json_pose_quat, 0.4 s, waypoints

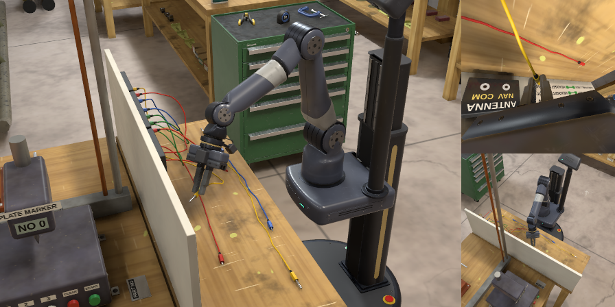R 555 183 98, 44 37 -82, -63 78 1, 11. Base. Camera 890 1478 1051, -27 -80 -53, -94 33 -3
{"arm": {"position": [0.555, 0.183, 0.098], "rotation": [0.280, -0.317, 0.900, 0.105], "gripper": 0.011}, "base": [0.000, 0.000, 0.000]}

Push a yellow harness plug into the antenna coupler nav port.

{"arm": {"position": [0.554, 0.151, 0.087], "rotation": [0.296, -0.110, 0.948, 0.040], "gripper": 0.000}}
